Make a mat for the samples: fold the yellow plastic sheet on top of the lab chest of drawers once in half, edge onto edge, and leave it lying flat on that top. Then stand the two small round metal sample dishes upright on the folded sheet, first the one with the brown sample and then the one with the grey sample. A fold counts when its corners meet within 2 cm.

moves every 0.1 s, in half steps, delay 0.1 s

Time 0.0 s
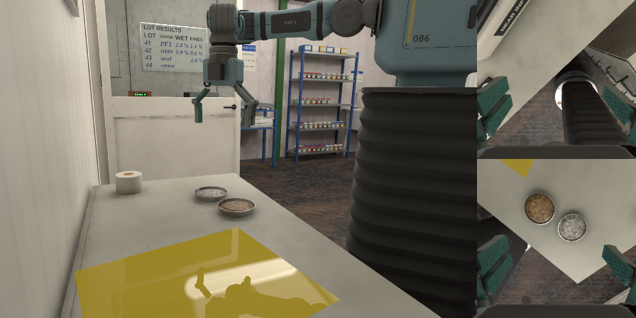C513 R495518423500600500408500538120e505453482 L624518301500600500408500538120e646474355

hold
R498500499
R487504494497498503500
R472510485491496505500
R455516478486494507500
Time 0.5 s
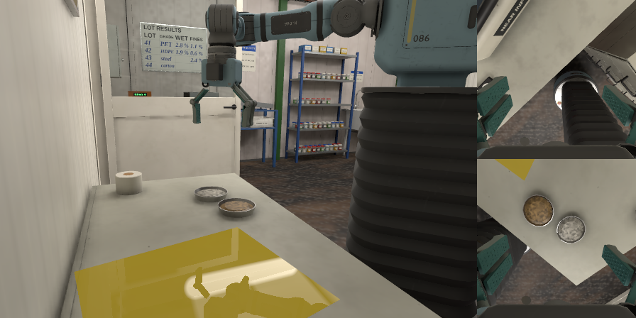C513 R493518423499600498407499537120e505454482 L624518301500600500408500538120e646474355

R443524470484492511500
R436536463484490512500
R440552454484488512500
R450568445488484512500
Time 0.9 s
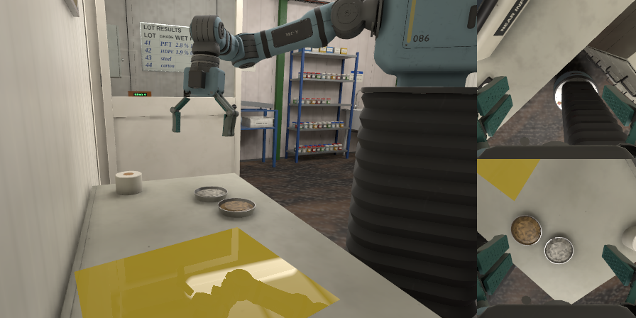C513 R481525416494599487405499531120e507469480 L624518302500600500408500538120e646474355

R468578433493480510500
R494582419500474509500
R524582401506468507500
R556574385509460504500
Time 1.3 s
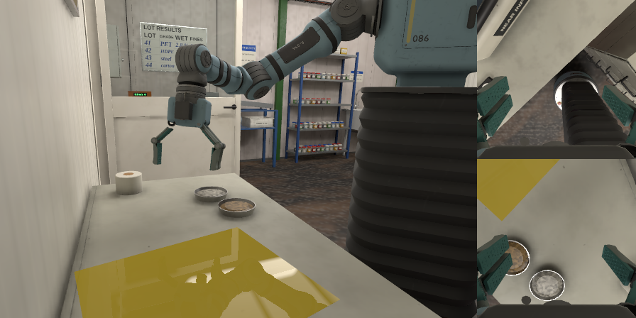C513 R476541401494598483401496515120e514491462 L624518302500600500408500538120e646474355

R582560374513450501500
R601538376513446499500
R607516383513444501500
R604500398513446501500
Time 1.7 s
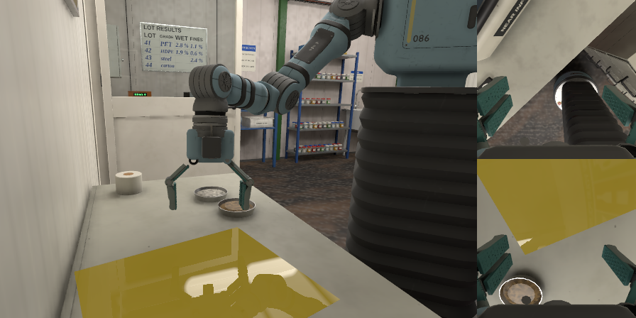C513 R494553376500600491403498478120e528499433 L624518301500600500408500538120e646474355

R591488418512452503500
R573484438510462502500
R549486458505474502500
R524492480502488501500
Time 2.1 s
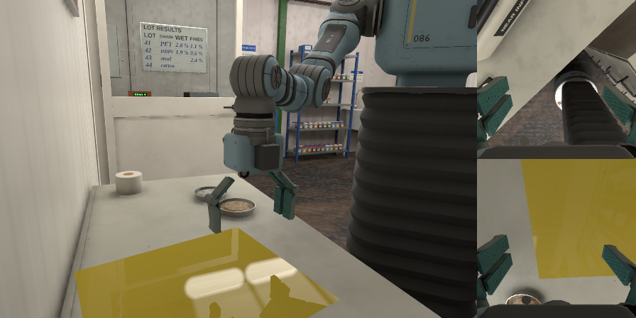C513 R512551360500600500415500447120e540495413 L624518301500600500408500538120e646474355

R507498494500496500500
hold
hold
hold
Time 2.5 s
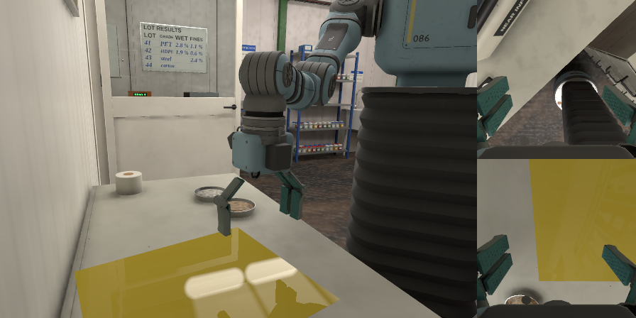C513 R513551358500600500417500444120e543494411 L624518301500600500408500538120e646474355

R500516500498500499460
R498534499499500497460
R496542498501502498460
R497538497500502500460
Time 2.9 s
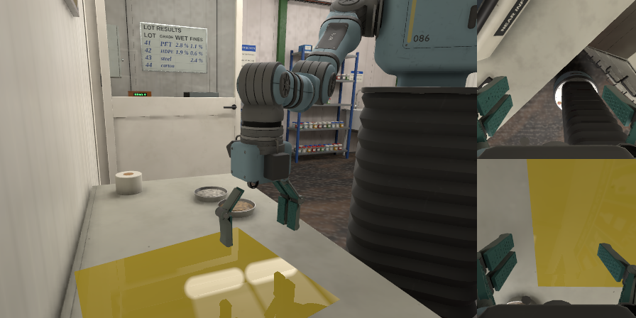C513 R513555358501600500417501445103e542494411 L624518301500600500408500538120e646474355

R499530497499500502460
R498524499497500501460
R500512500498500499460
R500502500500500500475
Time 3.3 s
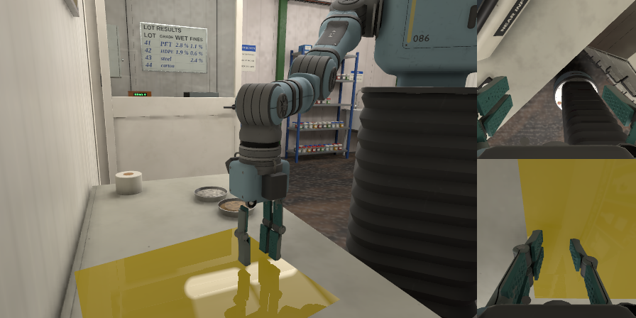C513 R513562358501600500416501445028e542491409 L624518301500600500408500538120e646474355

R500500500
hold
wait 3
R500502500
R500504500
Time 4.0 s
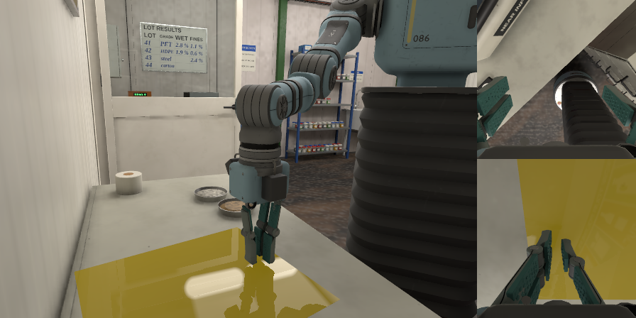C513 R513562358501600500416501445014e542490408 L624518301500600500408500538120e646474355

R500504500
R501502498
R500502500
R500504500
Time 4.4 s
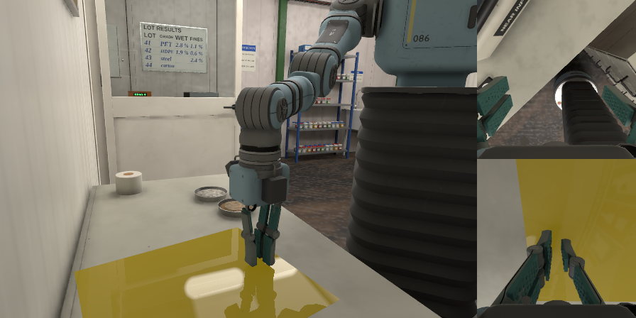C513 R513563358501600500416501445014e542490408 L624518301500600500408500538120e646474355

R502504501
R507502505
R512504512
R518504519
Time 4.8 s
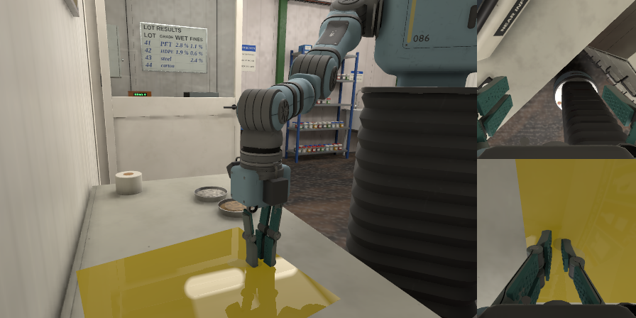C513 R514563358501600500416501445014e542491408 L624518301500600500408500538120e646474355

R524506524
R527506527
R530506531
R533504534
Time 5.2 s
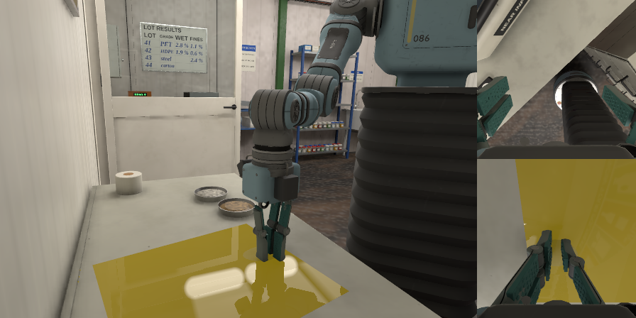C513 R518563363500600500416500445013e546500415 L624518302500600500408499538120e646474355

R533506534
R532506532
R532506532
R531504529
